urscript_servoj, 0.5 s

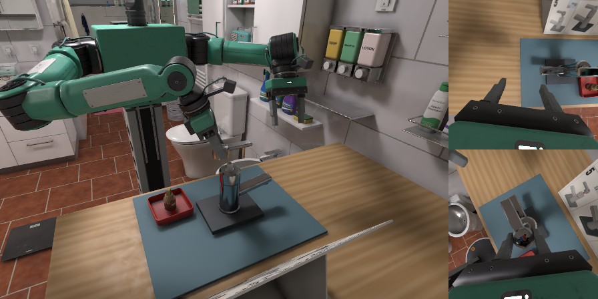R joints 84 19 -75 83 -95 76 -6, 681 30 213, 16 40 -90, 93 -38 0, 43. L joints 85 51 -73 102 -104 84 35, 667 264 241, 39 -10 -91, -25 -97 0, 74. Torso joints 685. Base. Camera 1172 -239 531, -76 43 -49, 49 87 1
servoj([1.4650, 0.3384, -1.3107, 1.4418, -1.6563, 1.3317, -0.1056]) # right
rq_move(156) # right
servoj([1.4901, 0.8930, -1.2817, 1.7821, -1.8173, 1.4598, 0.6086]) # left
rq_move(83) # left
set_torso([0.685])
set_base([0.000, 0.000, 0.0000])

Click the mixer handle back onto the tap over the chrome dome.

servoj([1.4654, 0.3447, -1.3093, 1.4512, -1.6555, 1.3328, -0.1017]) # right
rq_move(178) # right
servoj([1.4908, 0.8898, -1.2818, 1.7830, -1.8183, 1.4612, 0.6125]) # left
set_base([0.000, 0.000, -0.0005])
